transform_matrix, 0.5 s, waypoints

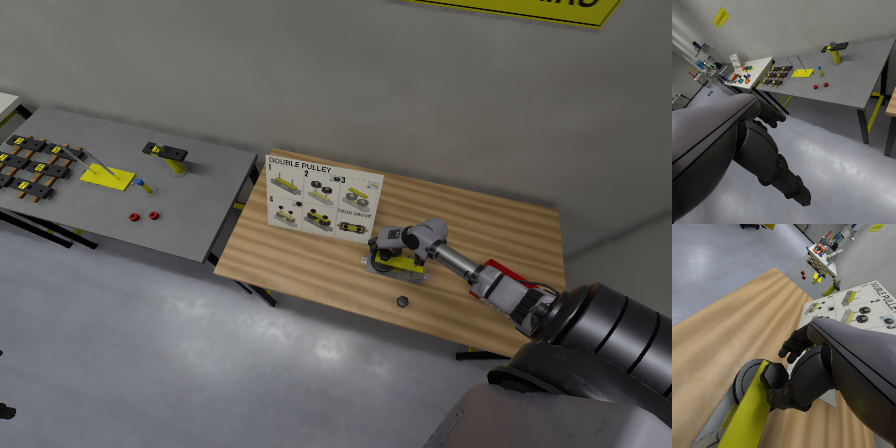R 335 -396 972, -2 0 -100, 86 52 -2, 50, tips 15 14 124, 23 79 125, 5 79 125, -11 40 66, -27 38 59. L 592 425 1312, 0 0 -100, -100 0 0, 96, tips 15 12 123, 26 -105 124, 5 -106 125, -16 -106 122, -40 -102 103. Base. Camera 205 -43 1883, 32 -30 -90, -69 -73 0
right matrix: -0.517 0.856 -0.017 0.335 0.856 0.517 -0.001 -0.396 0.008 -0.016 -1.000 0.972; gripper: 0.050; thumb: 0.015 0.014 0.124; index: 0.023 0.079 0.125; middle: 0.005 0.079 0.125; ring: -0.011 0.040 0.066; little: -0.027 0.038 0.059
left matrix: 0.001 -1.000 0.000 0.592 -1.000 -0.001 -0.001 0.425 0.001 0.000 -1.000 1.312; gripper: 0.096; thumb: 0.015 0.012 0.123; index: 0.026 -0.105 0.124; middle: 0.005 -0.106 0.125; ring: -0.016 -0.106 0.122; little: -0.040 -0.102 0.103
base: 0.000 0.000 0.000

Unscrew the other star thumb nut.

right matrix: 0.368 0.930 -0.004 0.336 0.930 -0.368 0.002 -0.395 0.000 -0.005 -1.000 0.972; index: 0.024 0.079 0.125; middle: 0.005 0.080 0.125; ring: -0.012 0.041 0.065
left matrix: 0.001 -1.000 0.000 0.592 -1.000 -0.001 0.000 0.425 0.000 0.000 -1.000 1.313
